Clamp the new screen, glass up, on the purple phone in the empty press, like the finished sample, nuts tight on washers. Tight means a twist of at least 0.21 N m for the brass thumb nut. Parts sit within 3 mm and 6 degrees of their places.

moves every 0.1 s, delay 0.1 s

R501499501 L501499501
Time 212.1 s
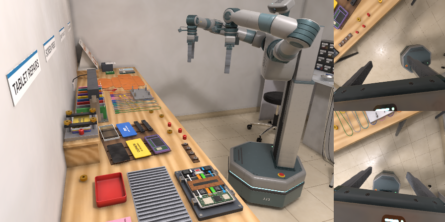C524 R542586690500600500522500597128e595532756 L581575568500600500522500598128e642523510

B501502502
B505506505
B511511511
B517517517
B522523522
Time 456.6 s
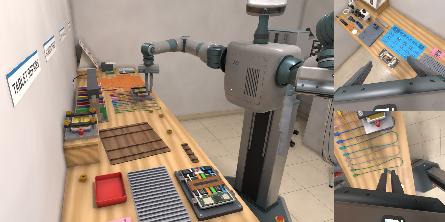C524 R472624619500600500600500491014e532556677 L576567343481588456408500540128e671502394

R491500573e534499509
R491499574e529499507
R490499574e523499505
R490499574e516498503
R491500574e511499502
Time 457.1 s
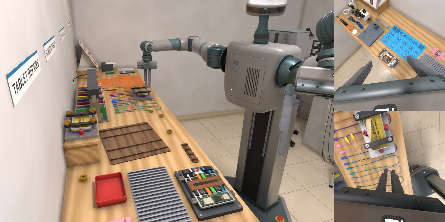C524 R468624647500600499600500491014e545556681 L576567343481588456408500539128e671502394

R491499574e507499501
R491499574e504502501
R490499574
R490499573
R491503570
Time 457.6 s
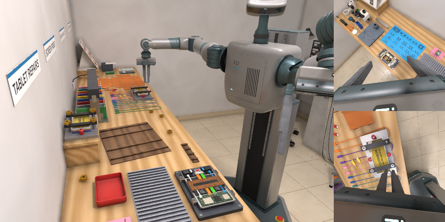C524 R463624677500600499600500491014e548556682 L576567343481588456408500539128e671502394

R491505564e485502497
R493512555e484506497
R494519544
R496524530
R497525518
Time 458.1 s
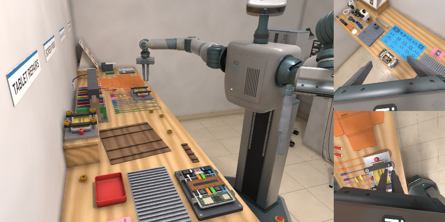C524 R460629699500600499600500491014e543557680 L576567343481588456408500540128e671502394

R499521509
R500515504
R501509501
R501504500
hold
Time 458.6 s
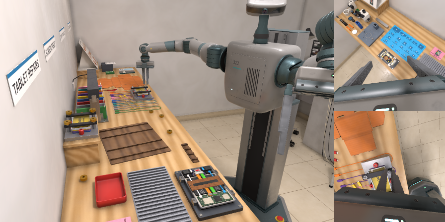C524 R459636703500600500600500491014e540559680 L576567343481588456408500539128e671502394

R501500500
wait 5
R501498499
hold
hold
hold
hold
R502500499
R502502498
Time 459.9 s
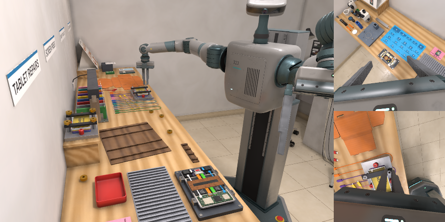C524 R459636703500600500600500491014e540559680 L576567343481588456408500539128e671502394

R501503498
R501502498
hold
R501500499
R501500500
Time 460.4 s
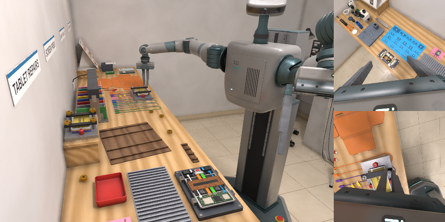C524 R459637702500600500600500491014e540559680 L576567343481588456408500539128e671502394

R501500500
R501500500
R501500500
R501500500
R501500500
R501500500
R501501500
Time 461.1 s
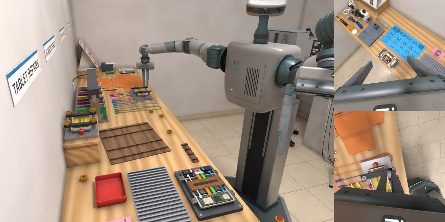C524 R459638702500600500600500491014e540559680 L576567343481588456408500539128e671502394

R501502500
R501503500
R501504500
R501505499
R501504499
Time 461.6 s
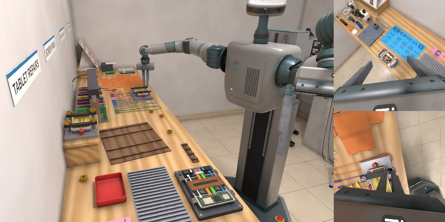C524 R459639702500600500600500491014e540560680 L576567343481588456408500539128e671502394

R501503499
hold
R501499500
hold
hold
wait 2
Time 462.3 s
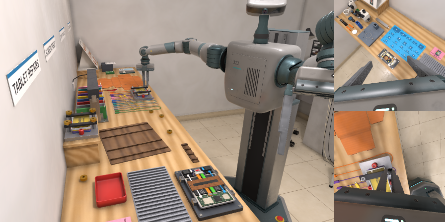C524 R459641702500600500600500491014e540560680 L576567343481588456408500539128e671502394

hold
R501499500500500500510
R502499500500500500509
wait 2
R501498500
R501493500
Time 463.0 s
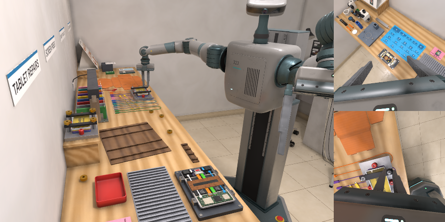C524 R459641702500600500600500491023e540560680 L576567343481588456408500539128e671502394

R501485500500499500500
R501472496500497500500
R500461490501496500500
R499458474501493500500e508490501
R499462457502490500519e507492502
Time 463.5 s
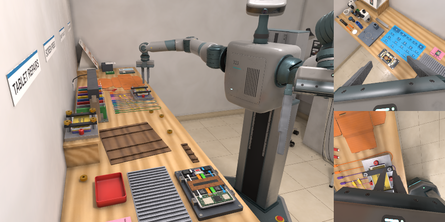C524 R459632700500600500600500493023e541558680 L576567343481588456408500539128e671502394

R498473442502487500500
R498483433502486500500
R498493429502486500500
R498497427502485500500e492499498
R498498426502485500500e487503497
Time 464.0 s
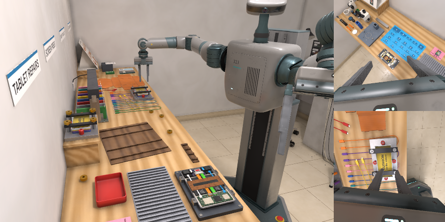C524 R458624680500600504600500509042e543554681 L576567343481588456408500539128e671501394

R498499426501485500500
R497498426501485501500
R497499426501485501500
R498499426502486501500
R498499426502486500500e465504489
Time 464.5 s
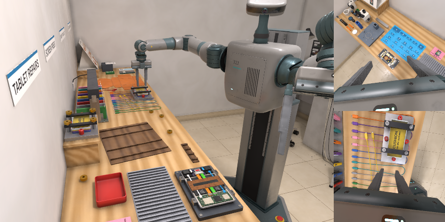C524 R457624648498600507595500531042e537555679 L576567343481588456408500539128e671502394

R498499427502486500500
R497499427501485501500
R497499427501485501500
R497499426501485501500
R497499426501485501500
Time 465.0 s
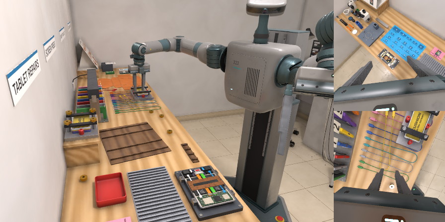C524 R456623622495599509588500547042e522556673 L576567343481588456408500539128e671502394

R497499426501485501500
R497499427502486502500
R497499427502486502500
R497499426501485502500
R497499426501485501500
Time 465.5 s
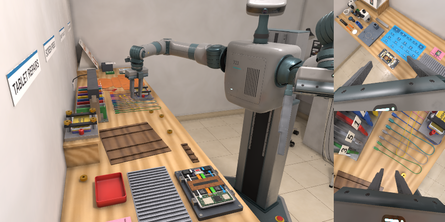C524 R454623590491599511576500565042e501559660 L576567343481588456408500539128e671502394

R497499426501485502500e447507446
R497499426501485502500e450504443
R497499426501486502500
R497498426501486502500
R497499428501486502500
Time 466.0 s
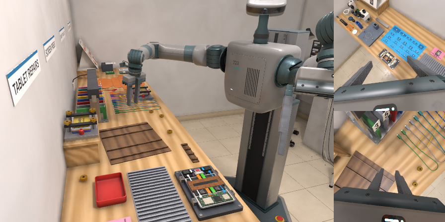C524 R453623560487599511561500579042e481561639 L576567343481588456408500539128e671502394

R497499432501486502500
R498499444501489502500
R499499457500491502500
R499499474
hold
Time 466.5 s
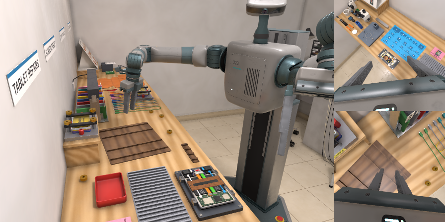C524 R452623538483598510549499587042e468563616 L576567342481588456408500539128e671502394

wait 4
R501499501
hold
R501499502
hold
hold
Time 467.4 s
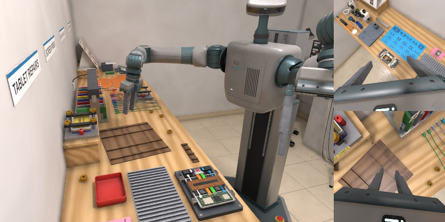C524 R452623535482598509547500588042e467563614 L576567343481588456408500539128e671502394

hold
R500499493500498500500
R499499484500496500500
R498499467501493501500
R498499452501491502500
R497499439501488502500
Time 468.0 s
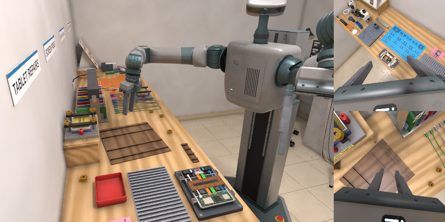C524 R452623531482598509544500590042e466563610 L576567343481588456408500539128e671502394

R497499432501487502500
R497499429500486503500e489499432
R497499428500486503500e492497433 Le498500499
R497499428500486503500
R497499428500486503500
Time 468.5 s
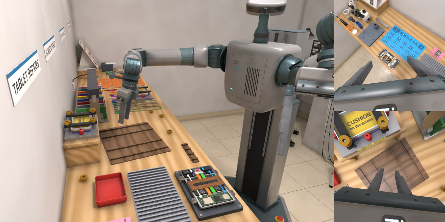C524 R451623508478597507529499596042e461563585 L576567342481588456408500539128e671501394

R496498427500485503500
R496498427499485503500
R495499427499485503500
R493499428499485503500
R485499430499485503500
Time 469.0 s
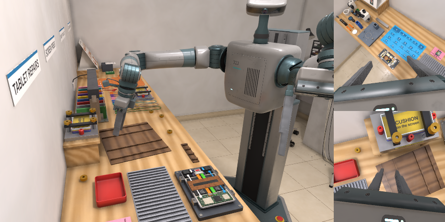C524 R449623476474597503508499600042e462562559 L576567342481588456408500539128e671502394

R476498433499486503500
R464498439499486503500
R455499446499486503500
R449505453499486504500
R449511460498486504500
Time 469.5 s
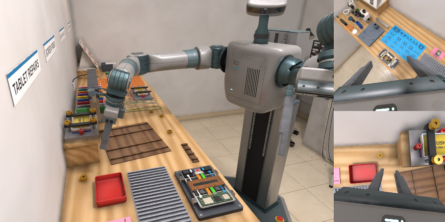C524 R442623451472596498491499600042e468561536 L576567342481588456408500539128e671502394

R456521469498488504500
R466529479498490503500
R478533488499492503500
R488531494499494502500
R494525499
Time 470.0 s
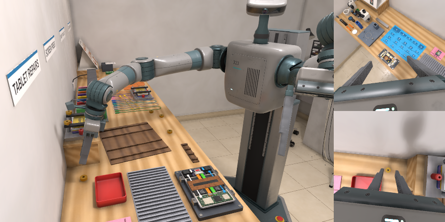C524 R424631436469595492473500596042e475565522 L576567342481588456408500539128e671502394

R498519501499498501500
R499511501
hold
hold
hold
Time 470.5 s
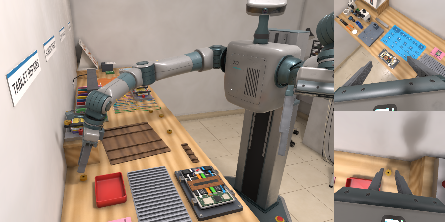C524 R423639435468594490470500595042e476569521 L576567342481588456408500539128e672502394

hold
R501504502
R502510502
R502518501
R502522501
